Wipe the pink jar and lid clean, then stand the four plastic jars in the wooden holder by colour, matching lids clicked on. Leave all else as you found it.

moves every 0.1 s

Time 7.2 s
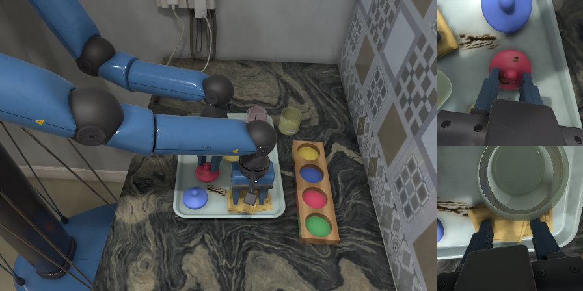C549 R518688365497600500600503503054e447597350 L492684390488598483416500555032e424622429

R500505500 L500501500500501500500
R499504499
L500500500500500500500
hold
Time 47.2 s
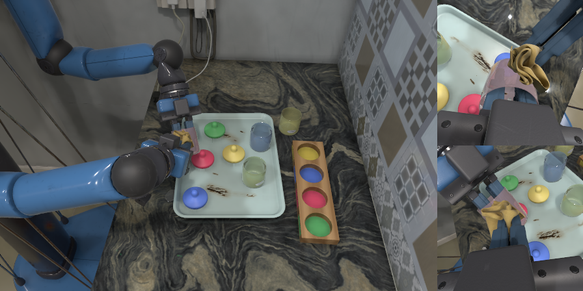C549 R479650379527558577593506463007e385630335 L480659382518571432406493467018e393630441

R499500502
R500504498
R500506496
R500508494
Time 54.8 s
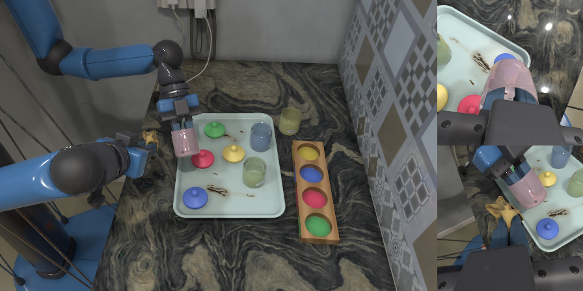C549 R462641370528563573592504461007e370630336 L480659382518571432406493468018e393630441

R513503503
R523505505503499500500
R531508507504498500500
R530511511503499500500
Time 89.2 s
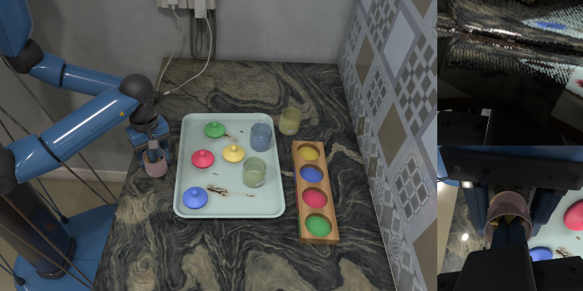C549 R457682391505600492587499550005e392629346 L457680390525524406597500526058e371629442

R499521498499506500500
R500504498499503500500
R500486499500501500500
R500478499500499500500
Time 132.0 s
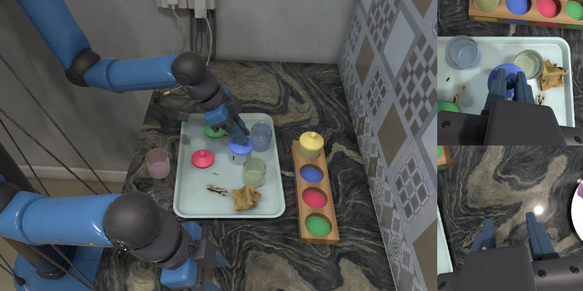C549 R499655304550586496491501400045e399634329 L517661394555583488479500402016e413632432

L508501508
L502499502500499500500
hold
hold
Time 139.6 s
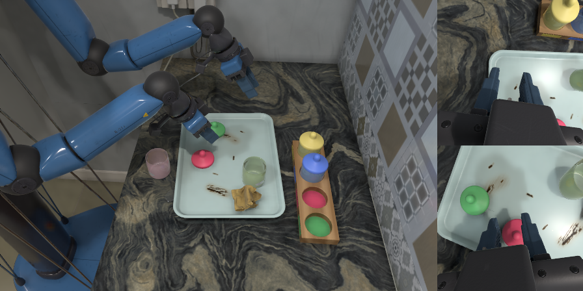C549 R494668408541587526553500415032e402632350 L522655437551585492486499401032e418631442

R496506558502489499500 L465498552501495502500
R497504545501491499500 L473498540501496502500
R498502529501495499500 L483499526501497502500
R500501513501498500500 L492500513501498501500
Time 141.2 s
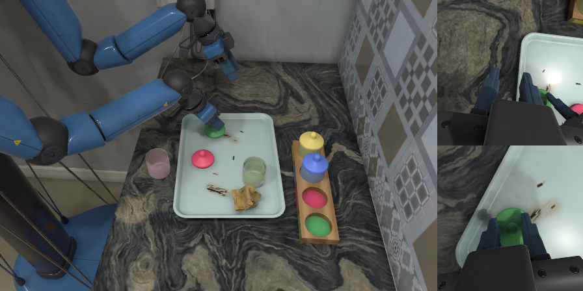C549 R498682430539587531562501421032e412625362 L512655453550587496491500400032e410634445

hold
hold
R500500500
R500500500500500500468
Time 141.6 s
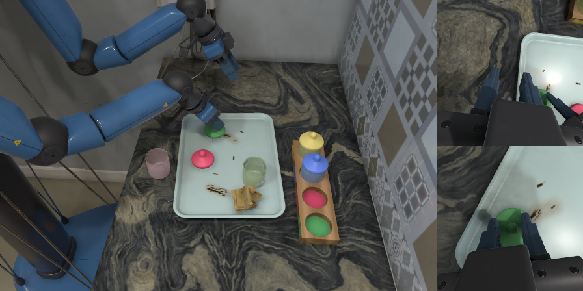C549 R498682430539587531562501421032e412625362 L512655453550587496491500400032e410634445

hold
hold
hold
hold
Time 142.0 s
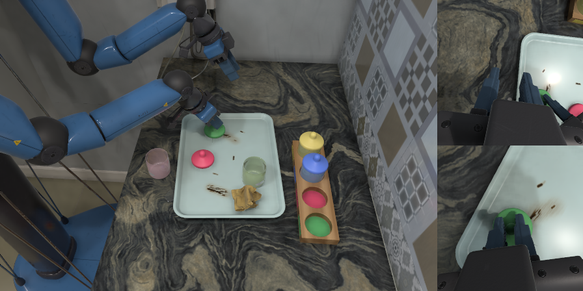C549 R498682430539587531562501421016e413625362 L512655453550587496491500400032e410634445

hold
hold
hold
R500494500
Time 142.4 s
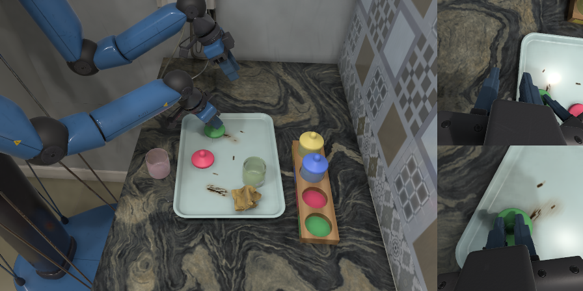C549 R498682430539587531562501421016e412625362 L512655453550587496491500400032e410634445

R501487498
R506480490500503500500
R511476478500507500500
R517475466500512501500
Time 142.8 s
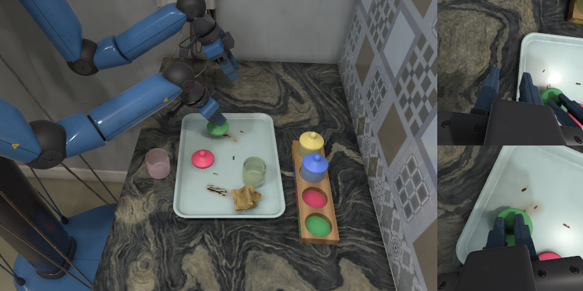C549 R501673423541587528555501417016e412626360 L512655453550587496491500400032e410634445

R523476457500515501500
R524477454500516500500
R522479457500515500500
R517484468499511500500
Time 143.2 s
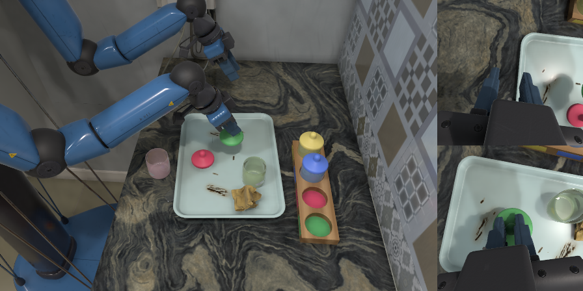C549 R511663404546587519535502406016e414626355 L512655453550587496491500400032e410634445

R511490481499507499500
R505495492500504499500
R501498497
hold
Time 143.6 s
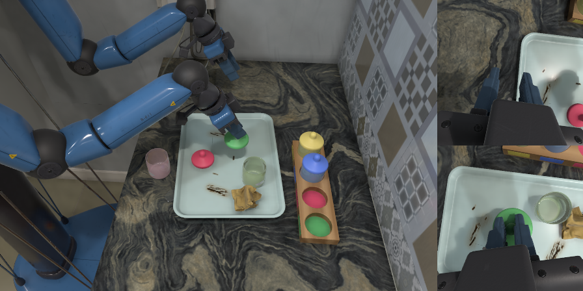C549 R513661400548586516531501405016e416626354 L512655453550587496491500400032e410634445

hold
R502501496
R506501491
R512502482
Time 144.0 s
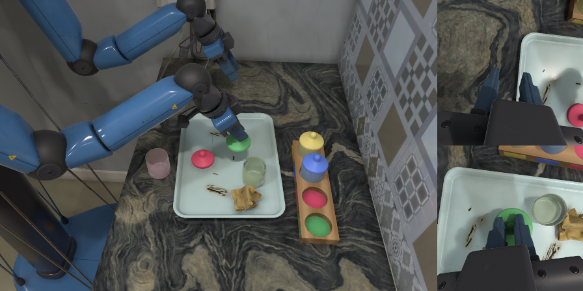C549 R515661397548586516531501405016e416626354 L512655453550587496491500400032e410634445

R517502475
R519503472
R518503472
R513502479
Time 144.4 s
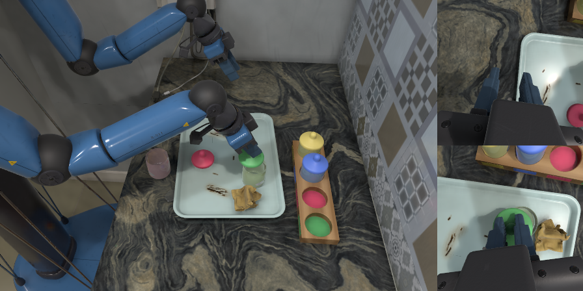C549 R523663385547587517531501405016e420625350 L512655453550587496491500400032e410634445

R508501488
R504502495
R501504499
R499506500
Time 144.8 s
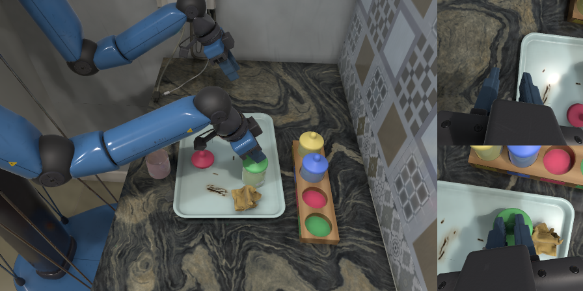C549 R524664383548586516531501405016e421625349 L512655453550587496491500400032e410634445

R499508500
R500510500
R500511500
R499512500
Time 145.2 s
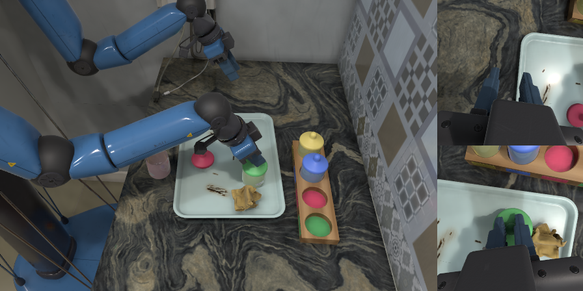C549 R524668383548586516531501405016e421625349 L512655453550587496491500400032e410634445

R499514500
R499515499
R499514499
hold
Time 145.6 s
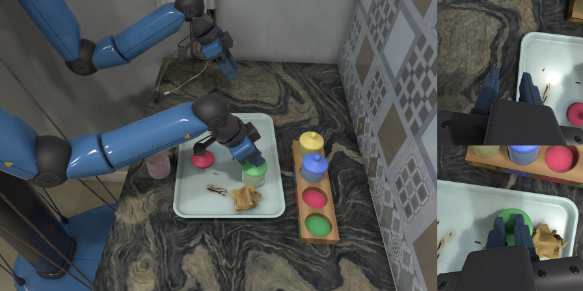C549 R524668383549585517531501405016e420625349 L512654453550587496491500400032e409634445

hold
R499509499
R499502499
R499490499
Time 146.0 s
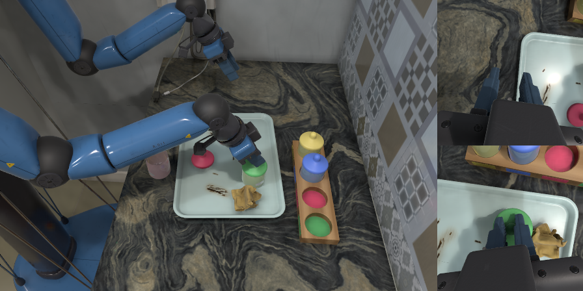C549 R524668383548586516531501405016e420625349 L512655453550587496491500400032e409634445

R502478497
R515477485500503500500 L499499500
R528486471500506500500
R537492462500508500500
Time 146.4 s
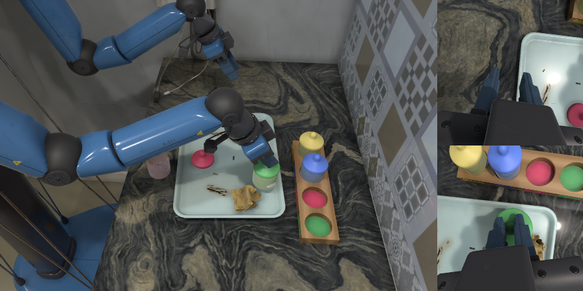C549 R533660374548586514525501403016e426622348 L512655453550587496491500400032e410634446

R541495459500509500500
R542496458500509500500
R542496457499509500500
R541495458499508500500
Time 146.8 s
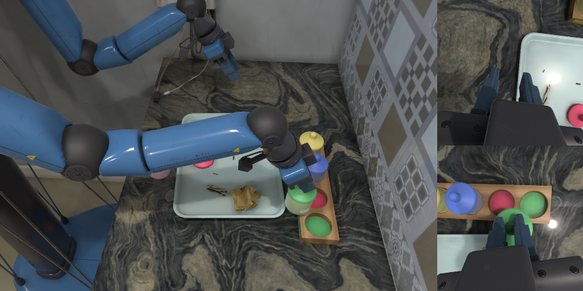C549 R551659355549587507512501401016e441612343 L512655453550587496491500400032e409634445

R537495462500508499500
R523500475
R509505489500502499500
R502504498
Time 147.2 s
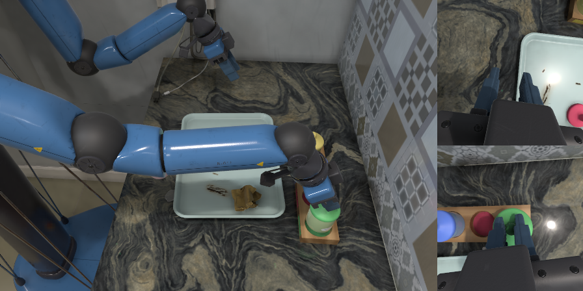C549 R560659345550586504506501400016e450601339 L512655453550587496491500400032e409634445

hold
hold
hold
hold
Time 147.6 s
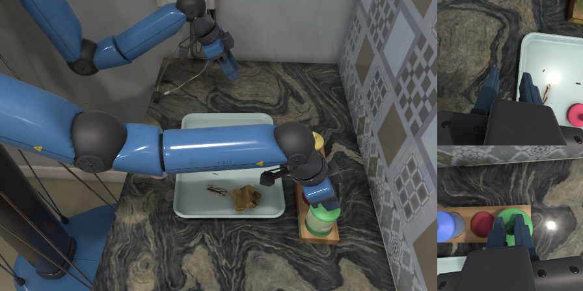C549 R560659346550586504506501400016e450601339 L512655453550587496491500400032e409634445

hold
R500502500
R501504500
R501508500500500499500
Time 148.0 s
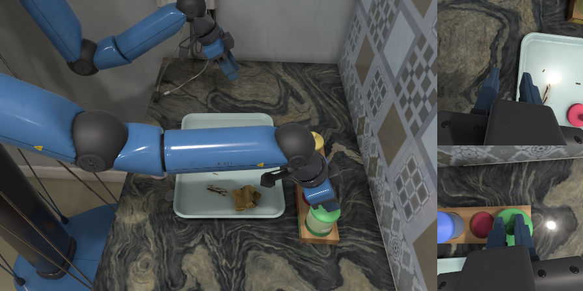C549 R560661346551586504506501400016e451600339 L512655453550587496491500400032e409634445

R500512500
R499514500
R500512500
R500509500
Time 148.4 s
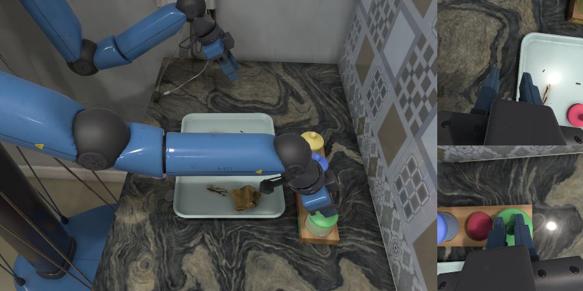C549 R560667346551586504506501400016e452599339 L512655453550587496491500400032e409634445

R500505500
hold
hold
hold
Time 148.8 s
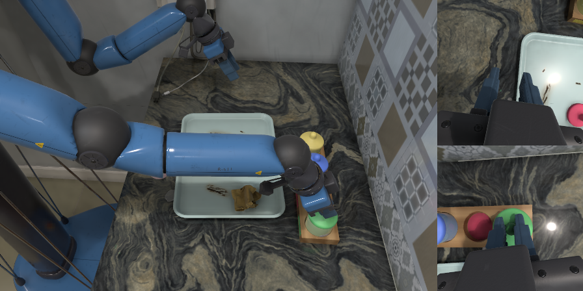C549 R560667346551586504506501400016e452599339 L512655453550587496491500400032e409634445

R500501500500500500516
hold
hold
hold
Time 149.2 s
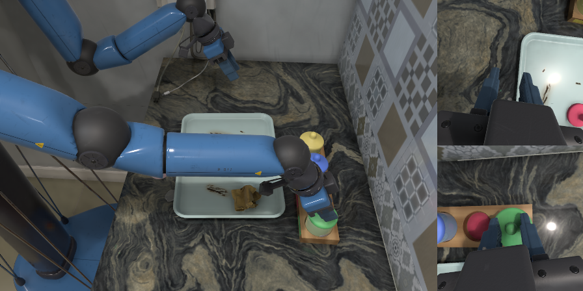C549 R560668346551586504506501400032e452599339 L512655453550587496491500400032e409634445

hold
hold
hold
hold
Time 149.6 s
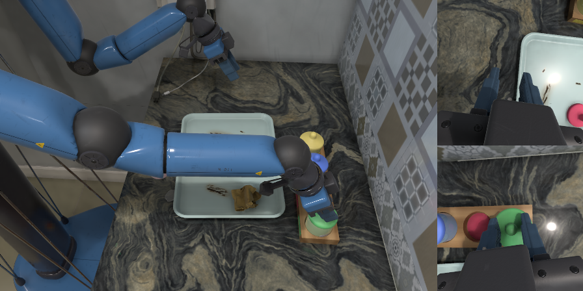C549 R560668346551586504506501400032e452599339 L512655453550587496491500400032e409634445

R498495500
R495489500
R488485502501499500500
R477482507501496500500
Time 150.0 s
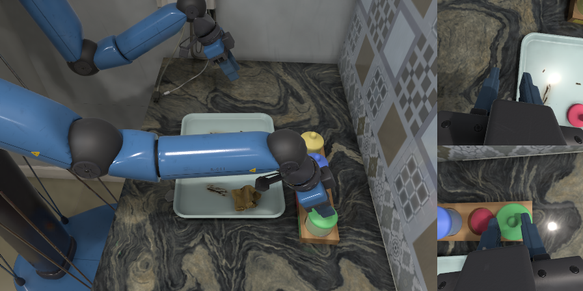C549 R556662346551586505507502400032e448604339 L512655453550587496491500400032e409634445

R464487516500492500500
R452499529500486500500
R444508537501482500500
R442511539501480500500
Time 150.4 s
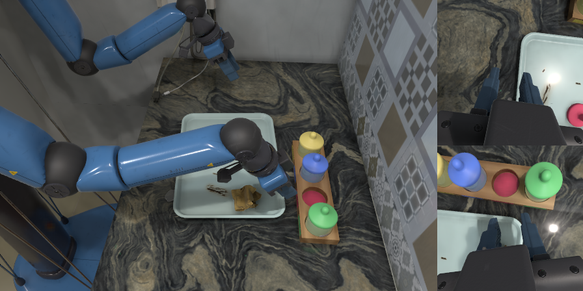C549 R535662360549585517529502404032e430620341 L512655453550587496491500400032e409634445

R442511540502480499500
R443510539502481498500
R442510539502481498500
R442510540502480497500
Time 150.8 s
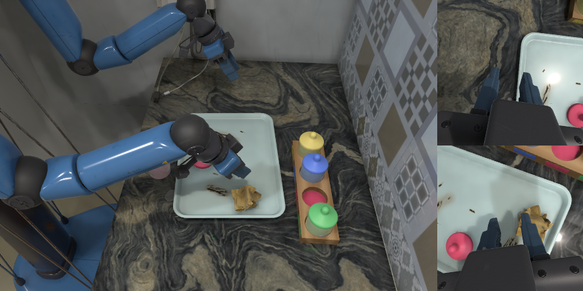C549 R510666377545583532555502417032e409631341 L512655453550587496491500400032e409634446

R442510539502481496500
R442510539503481496500
R450509534503484497500
R465506523502488497500
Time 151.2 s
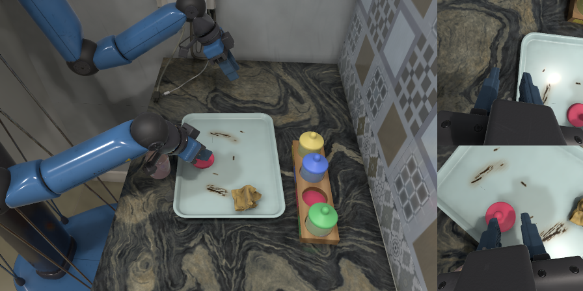C549 R487670393540580545574501433032e391635339 L512655453550587496491500400032e409634445

R480503513501493498500
R492502506
hold
hold
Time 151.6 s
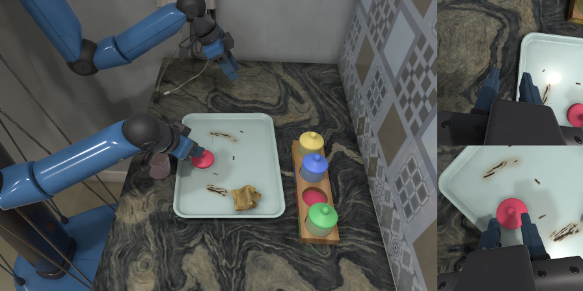C549 R484671395539579547577500436032e387636338 L512655453550587496491500400032e409634445

hold
R501503503
R504508506
R507514509
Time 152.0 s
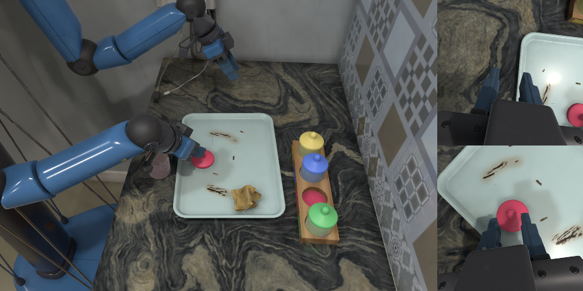C549 R485673397539579547577500436032e388636339 L512655453550587496491500400032e409634445

R509519511
R509517511
R507513508
R504509506
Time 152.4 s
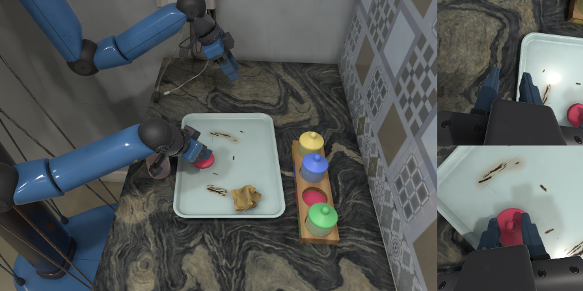C549 R489681401539579547577500436032e392635341 L512655453550587496491500400032e409634445

R502505504
R501502501
hold
hold
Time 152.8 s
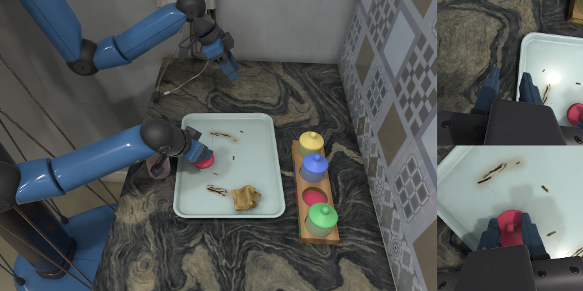C549 R489682402539579547577500436032e393635342 L512655453550587496491500400032e409634445

hold
R499500500500499500468
hold
hold
